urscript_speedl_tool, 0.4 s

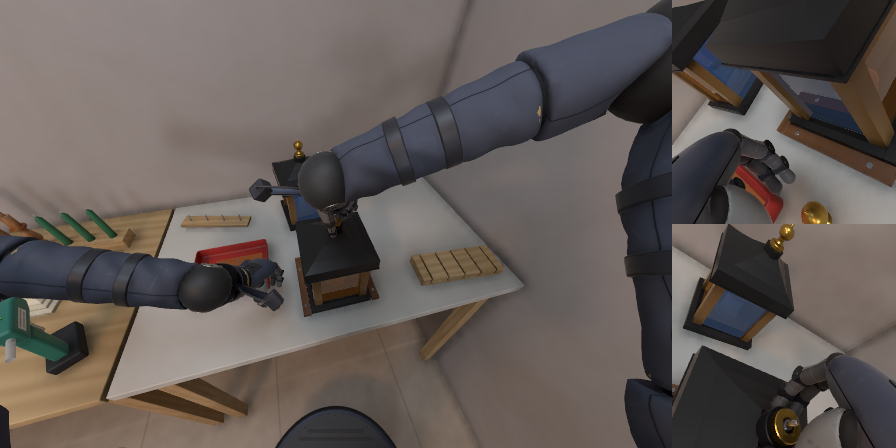R -4 355 354, 8 100 4, 6 -5 100, 30, tips 15 25 124, 24 70 125, 6 70 125, -11 43 56, -22 42 51. L -160 513 279, 0 100 0, -26 0 -97, 40, tips 15 -19 124, 24 -74 125, 6 -74 125, -10 -40 66, -21 -39 60. Base. Head 0 45. Camera 590, 0 71 71, 100 0 0

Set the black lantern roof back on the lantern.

speedl(in_tool([0.001, 0.002, 0.003, 0.00, 0.00, 0.03]), a=5) # right
rq_move(146) # right
set_thumb([0.001, -0.034, 0.004]) # right
set_index([0.002, 0.029, 0.003]) # right
set_middle([0.001, 0.024, 0.002]) # right
set_ring([0.000, -0.001, 0.003]) # right
set_little([0.000, 0.000, 0.000]) # right
speedl(in_tool([0.000, 0.000, 0.000, 0.00, 0.00, 0.00]), a=5) # left
rq_move(150) # left
set_thumb([0.000, 0.000, 0.000]) # left
set_index([0.000, 0.000, 0.000]) # left
set_middle([0.000, 0.000, 0.000]) # left
set_ring([0.000, 0.000, 0.000]) # left
set_little([0.000, 0.000, 0.000]) # left
set_base([0.000, 0.000, 0.000])
set_head([0.00, 0.00])
